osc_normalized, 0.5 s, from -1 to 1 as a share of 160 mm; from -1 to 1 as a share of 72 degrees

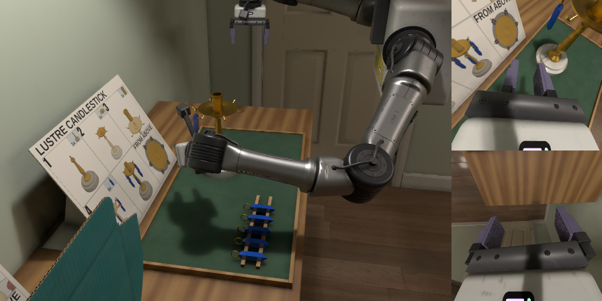R 494 -3 287, 2 3 -100, 99 15 3, 94. L 562 481 148, 44 -77 -46, -87 -50 0, 30. Base. Camera 286 1350 676, 18 -84 -50, -98 -20 -3

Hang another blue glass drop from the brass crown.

[0.000, 0.000, 0.000, 0.000, 0.000, 0.000, -1.00, -0.244, 0.143, -0.006, 0.168, 0.124, 0.200, 0.36, 0.000, 0.000, 0.000]
